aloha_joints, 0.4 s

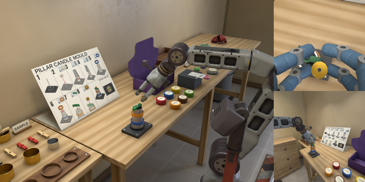R joints -16 -26 116 -1 53 93, 649 100 168, 58 15 -80, 24 -97 0, 9, tips 18 -14 143, 18 11 142, -18 18 146, -18 -18 146. Torso joints 34. Base. Camera 55 976 695, 52 -74 -43, -82 -58 0
[-0.281, -0.450, 2.032, -0.025, 0.921, 1.619, 0.07, 0.018, -0.014, 0.143, 0.018, 0.011, 0.142, -0.018, 0.018, 0.146, -0.018, -0.018, 0.146, 0.034, 0.000, 0.000, 0.000]

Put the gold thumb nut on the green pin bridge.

[-0.376, -0.442, 2.026, -0.084, 0.921, 1.732, 0.00, 0.018, 0.003, 0.135, 0.018, -0.012, 0.130, -0.018, -0.019, 0.125, -0.018, 0.019, 0.125, 0.034, 0.000, 0.000, 0.000]
